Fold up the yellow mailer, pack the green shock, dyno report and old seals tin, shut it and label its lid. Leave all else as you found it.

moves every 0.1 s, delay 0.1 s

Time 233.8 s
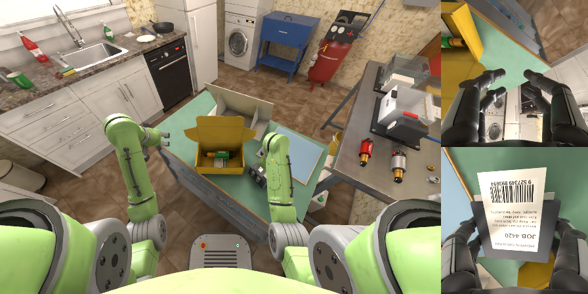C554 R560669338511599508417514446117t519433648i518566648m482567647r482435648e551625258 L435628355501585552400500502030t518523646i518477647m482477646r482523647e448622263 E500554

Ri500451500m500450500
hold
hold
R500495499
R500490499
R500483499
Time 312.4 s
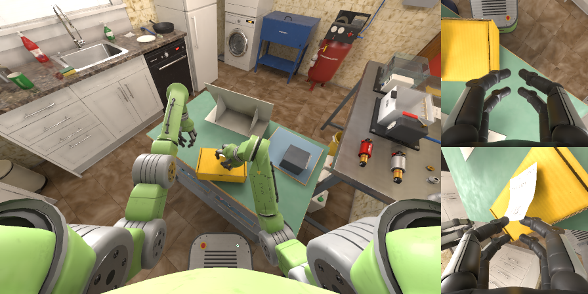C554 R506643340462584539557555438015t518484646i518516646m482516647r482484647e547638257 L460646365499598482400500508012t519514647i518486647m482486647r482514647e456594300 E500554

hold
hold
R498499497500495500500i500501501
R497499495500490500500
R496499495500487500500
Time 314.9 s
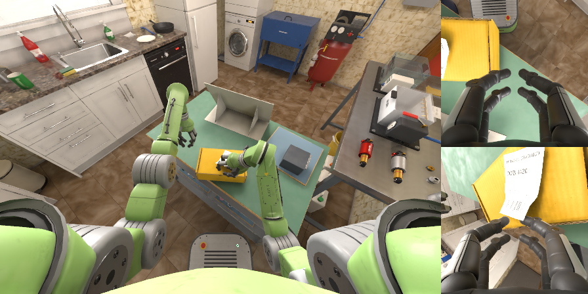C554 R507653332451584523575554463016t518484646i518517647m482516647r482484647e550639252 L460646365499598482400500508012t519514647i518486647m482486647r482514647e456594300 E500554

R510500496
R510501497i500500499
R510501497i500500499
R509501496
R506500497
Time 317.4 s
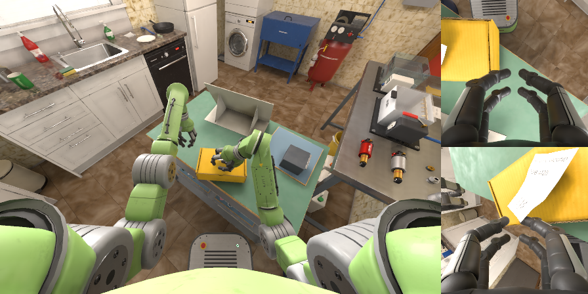C554 R501644335450584521577554466016t518484646i518516646m482516647r482484647e547636260 L460646365499598482400500508012t519514647i518486647m482486647r482514647e456594300 E500554

R499489501i500500501
R499486502
R499485502
R499485503
R498485505
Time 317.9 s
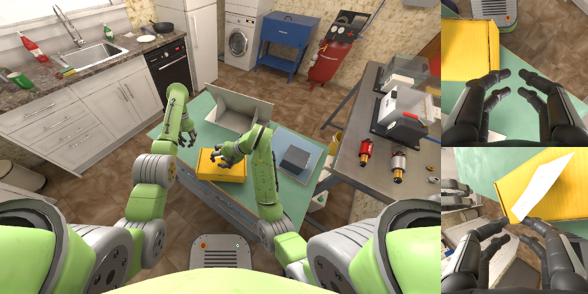C554 R500638336450584521577555466016t518484646i518517647m482516647r482484647e547634264 L460646365499598482400500508012t519514647i518486647m482486647r482514647e456594300 E500554

R497483508500498500500
R497482511500497500500
R496482513500497500500i500499499
R496484514500498500500
R495488516
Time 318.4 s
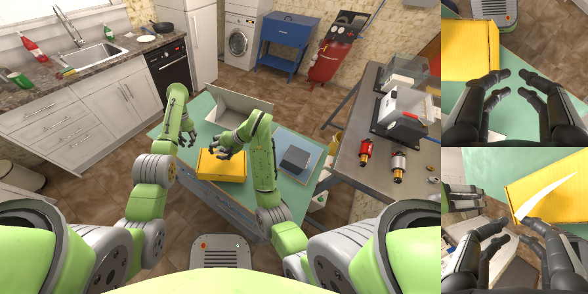C554 R498630342449584519578554469015t518484646i518516647m482516647r482484647e544628272 L460646365499598482400500508012t519514647i518486647m482486647r482514647e456594299 E500554

R495493518
R497497511
R499498503
hold
L500499498
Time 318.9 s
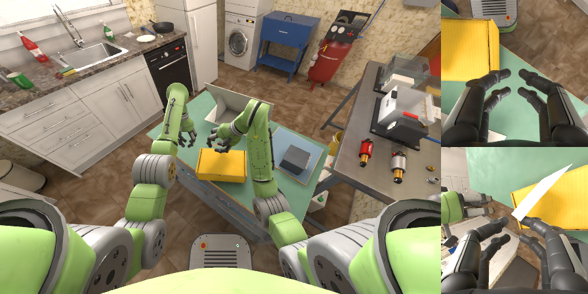C554 R497627348449584519578554469015t518484646i518515646m482516647r482484647e543625279 L460646365499598482400500508012t519514647i518486647m482486647r482514647e456594299 E500554

hold
Ri500501501
hold
hold
hold
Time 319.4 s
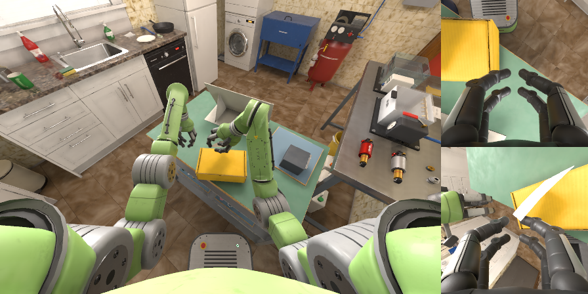C554 R497627348449584519578554469016t518484646i518516647m482516647r482484647e543625279 L460646365499598482400500508012t519514647i518486647m482486647r482514647e456594299 E500554

hold
hold
R492503497
R484506495i500500499
R480507495
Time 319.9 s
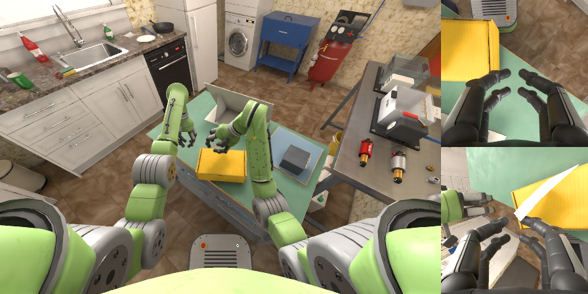C554 R494628348449584519578554469016t518484646i518516647m482516647r482484647e542625279 L460646365499598482400500508012t519514647i518486647m482486647r482514647e456594299 E500554

R481507495i500499499
R486509495
R493510494
R497510492
R499510490
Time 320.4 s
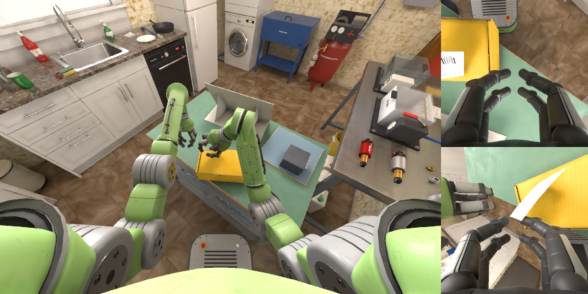C554 R487633345449584519578554469015t518484646i518516646m482516647r482484647e540628277 L460646365499598482400500508012t519514647i518486647m482486647r482514647e456594299 E500554

R499509488i500500501
R499509487
R499509488
R499510488
R499510488
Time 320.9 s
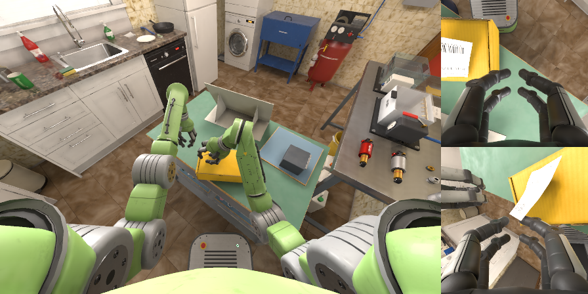C554 R486638340449584519578554469015t518484646i518516647m482516647r482484647e541632271 L460646365499598482400500508012t519514647i518486647m482486647r482514647e456594299 E500554

R499510488
R499505492
Ri500500499
hold
hold
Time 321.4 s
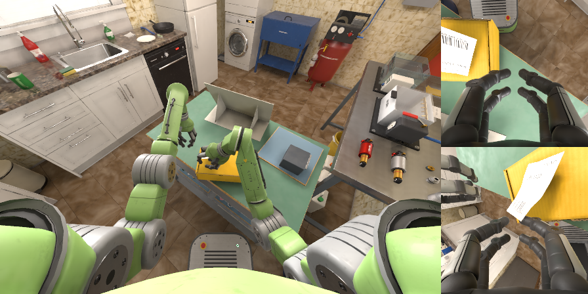C554 R486642336449584519578554469015t518484646i518516646m482516647r482484647e542634266 L460646365499598482400500508012t519514647i518486647m482486647r482514647e456594300 E500554

hold
hold
R505503499
R510506498
R512507498i500501501
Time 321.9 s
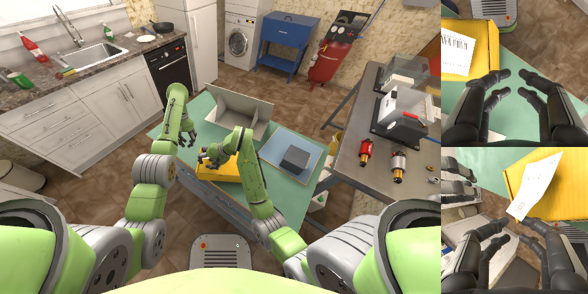C554 R487643336449584519578554469015t518484646i518516646m482516647r482484647e543634266 L460646365499598482400500508012t519514647i518486647m482486647r482514647e456594299 E500554

R513508498
R512508498
R511508498
R511508498
R511508498i500499500
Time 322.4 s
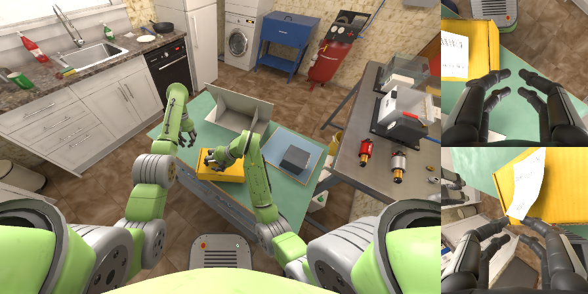C554 R493647336449584519578554469016t518484646i518517647m482516647r482484647e545636262 L460646365499598482400500508012t519514647i518486647m482486647r482514647e456594300 E500554

R511508498
R511508498
R512508498
R511506498
R507503499
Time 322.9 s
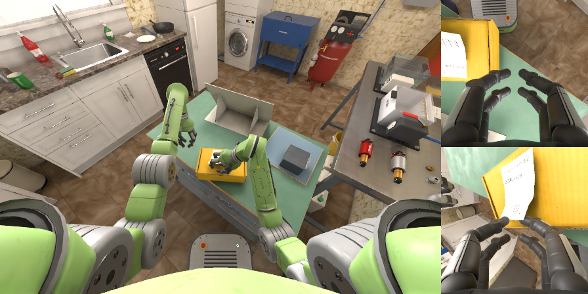C554 R499651335449584519578554469016t518484646i518516647m482516647r482484647e548637259 L460646365499598482400500508012t519514647i518486647m482486647r482514647e456594300 E500554

R503501499i500500499
hold
hold
hold
L507499498501510499500
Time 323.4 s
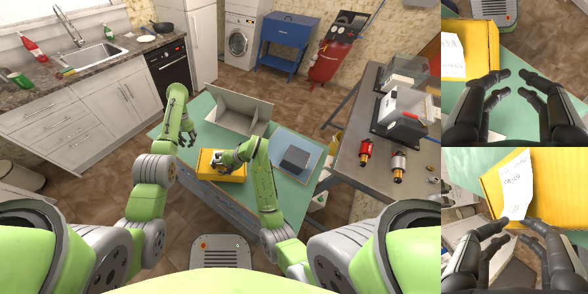C554 R501652335449584519578554469015t518484646i518516646m482516647r482484647e548638258 L460646365499598482400500508012t519514647i518486647m482486647r482514647e456594300 E500554

L514499498502521498500
Ri500500501 L518499497502525498500e508505496
L518499497502526498500e508502495
L517499498503526498500e507501495
L517500498502525497500e507501495
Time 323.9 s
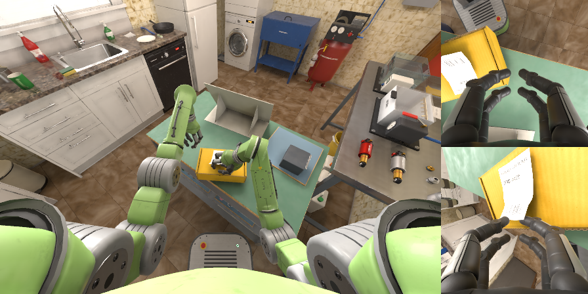C554 R500652335449584519578554469016t518484646i518516647m482516647r482484647e548638258 L468647365496599487411503545012t519514647i518486647m482486647r482514647e459596298 E500554

L517499498502525497500e506502497
L517499497502525498500e507504496
L516499497502525498500
L517499498502525497500
L517499498502525497500
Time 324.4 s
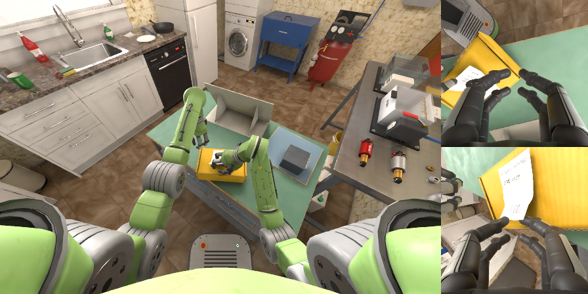C554 R500652335449584519578554469015t518484646i518516647m482516647r482484647e548638258 L477646364496600492441504580012t519514647i518486647m482486647r482514647e463598295 E500554

L517500497503525497500
L516499497503525498500
L516499498502525498500
Ri500500499 L516499498502525498500
L517500498502524497500
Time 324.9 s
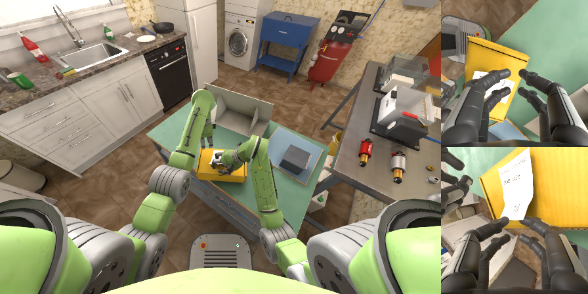C554 R500652335449584519578554469015t518484646i518516647m482516647r482484647e548638258 L485646364498600498483502599012t519514647i518486647m482486647r482514647e466602293 E500554

L523505495501518498500
L527511493501511499500
L529517492501505499500
L527521492
Ri500501501 L518523493
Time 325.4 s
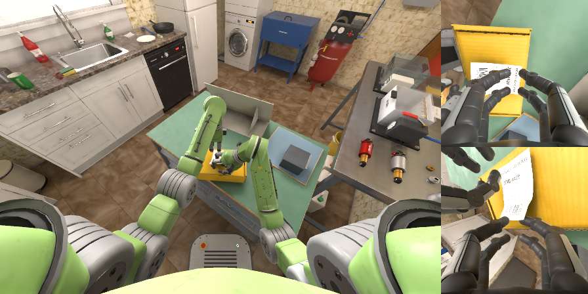C554 R500652335449584519578554469015t518484646i518516646m482516647r482484647e548638258 L499652361500600500507500600012t519514647i518486647m482486647r482514647e470606292 E500554

L509523494
L503519496
L500514498
Ri500499500 L499511499
L499511499
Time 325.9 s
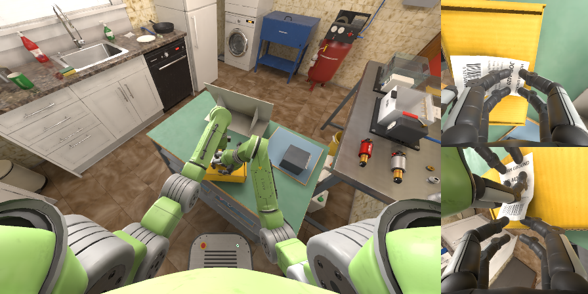C554 R500652335449584519578554469016t518484646i518517647m482516647r482484647e548638258 L503661360500600500507500600012t519513646i518486646m482486647r482513646e472612290 E500554

L499511498
L499511498i500501500
hold
Lt499502501r500502501
hold
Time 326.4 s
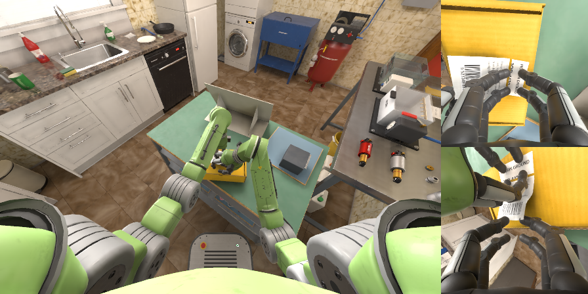C554 R500652336449584519578554470016t518484646i518516647m482516647r482484647e548638259 L503662361500600501507499600012t519513646i518485646m482486646r482513646e472612291 E500554

Li500501501
Lt499502502
Ri500499499 Li500502501r500503502
Lt499503502m500501501
hold
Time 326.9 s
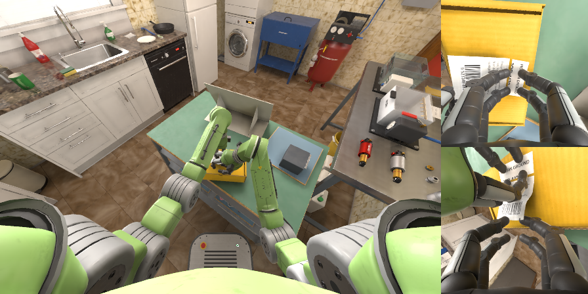C554 R500652336449584519578554470015t518484646i518516646m482516647r482484647e548638259 L503661361500600501507499600011t518513646i518485647m482486646r482513646e472612291 E500554

hold
hold
R499500502 Lt500504501r500504501
hold
Ri500501500
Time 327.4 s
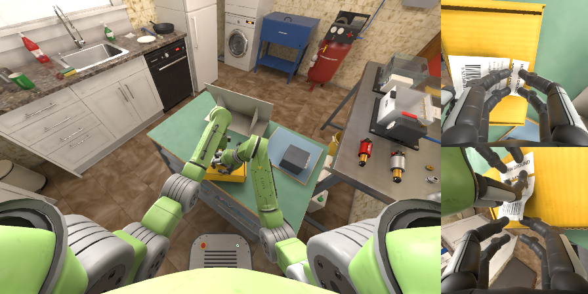C554 R500652336449584519578554470015t518484646i518515646m482516647r482484647e548638259 L503661361500600501507499600011t518513646i518486647m482486647r482514646e472612291 E500554

Ri500501501 Lr500503502
Lt500503502m500499500r500503502
hold
hold
hold
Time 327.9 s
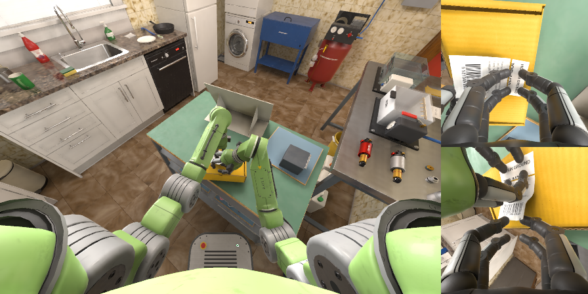C554 R500652336449584519578554470016t518484646i518517647m482516647r482484647e548638259 L503661361500600502507498600011t518513647i518486647m482486647r482513646e472612291 E500554

R500501498i500499500 Lt500504502i500501500r500504502
R500501496
R500501494
R500501493i500499499 Li500501500
R502500490i500498498 Lt500505502r500505502
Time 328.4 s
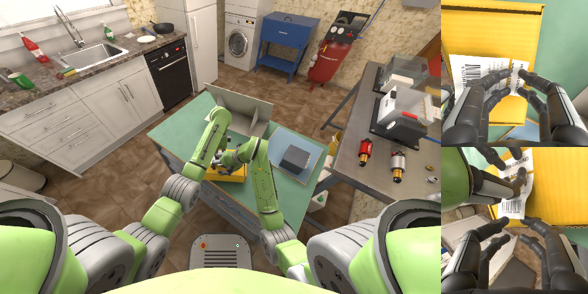C554 R500653334449584519578554470017t518484646i518518648m482516647r482484647e548638258 L503661361500600502507498600011t518513646i518486647m482486647r482513646e472612291 E500554

R503499487i500497498
R505498485i500498499 Lt500506502r500506502
R505499486i500501500 Lt500506502r500506502
R505499487i500501500 Lt500506502r500506502
R505499488
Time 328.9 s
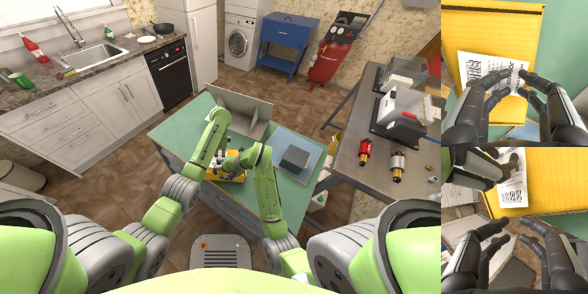C554 R502652328449584520578555470015t518484646i518516646m482516647r482484647e550638252 L503661361500600502507498600011t518513646i518486647m482486646r482513646e472613291 E500554

R503499492 Lt500506502
hold
R500501501 Lt500506502r500506502
hold
hold
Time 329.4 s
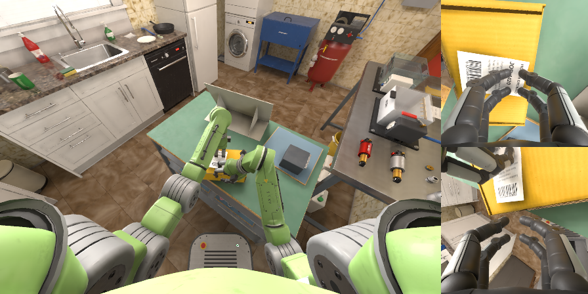C554 R503652325449584519578554470016t518484646i518516646m482516647r482484647e550638249 L503661361500600502507498600011t518514646i518487646m482487646r482514646e472613291 E500554

hold
R515493497500507500500 L499502499t500506503r500506503
R530486493500513500500 L499493498498501500500m500499501
R537484493500516500500 L498488494499502500500i500499500m500499500
R537485495500517500500 L497485488500503500500t500499500r500499500
R538487496500517500500 L496488480500505500500t500496498r500496498
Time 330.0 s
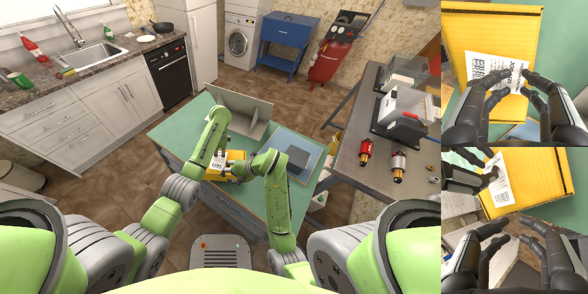C554 R513647322452584527572555458016t518484646i518516646m482516647r482484647e551637241 L502659359500600500508500600017t518519649i518487647m482486647r482519649e471611289 E500554

R539489499500517500500 L495492476500507500500t500495498r500495498
R539491501499517499500 L495497475500507500500
R539491503499517499500 L495500477499505500500
R540491503500517499500 L496506481499503500500
R540490503500517499500 L497511486
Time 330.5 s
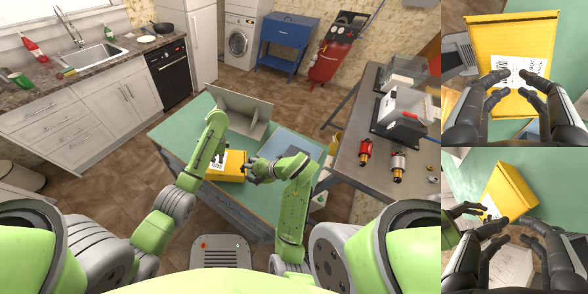C554 R534642323462584540556555438016t518484646i518516646m482516647r482484647e550636238 L500656348500600501518499598012t518514647i518486647m482485647r482514647e468613280 E500554

R540490502500517499500 L498514491
R537491502500516500500 L499514496
R524494501500510500500 L500513499
L500511499
L499509498t500501500
